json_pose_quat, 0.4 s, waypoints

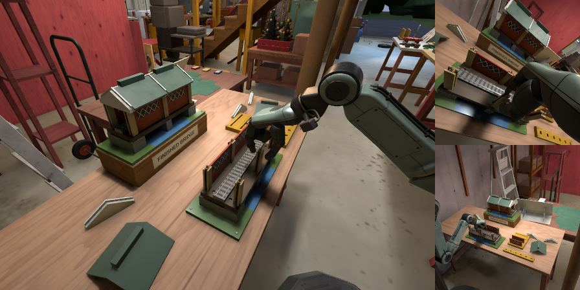R 354 320 146, 3 2 -100, 75 66 4, 15, tips 19 32 148, 21 81 150, 8 53 83, -13 50 75. Base. Camera -82 532 508, 79 -15 -59, -17 -98 2
{"arm": {"position": [0.354, 0.320, 0.146], "rotation": [0.009, 0.414, 0.910, 0.016], "gripper": 0.015, "thumb": [0.019, 0.032, 0.148], "index": [0.021, 0.081, 0.150], "middle": [0.008, 0.053, 0.083], "ring": [-0.013, 0.050, 0.075]}, "base": [0.000, 0.000, 0.000]}

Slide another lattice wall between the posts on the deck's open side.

{"arm": {"position": [0.354, 0.321, 0.180], "thumb": [0.019, 0.033, 0.148], "index": [0.021, 0.080, 0.150], "middle": [0.007, 0.053, 0.088], "ring": [-0.013, 0.049, 0.079]}, "base": [0.000, 0.000, 0.001]}
